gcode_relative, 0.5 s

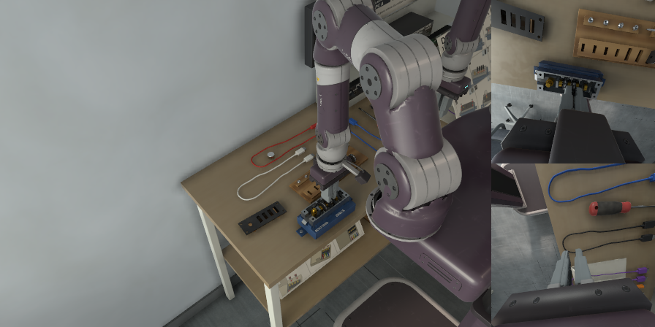R 298 -318 124, -1 1 -100, 100 0 -1, 12. L 303 122 88, 0 0 -100, 0 -100 0, 8. Base. Camera -156 618 940, 60 -34 -73, -59 -80 -11

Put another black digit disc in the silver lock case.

T2 G91 G1 X0.0 Y0.1 Z-8.9 A-0.1 B-0.3 C0.0 S0.0
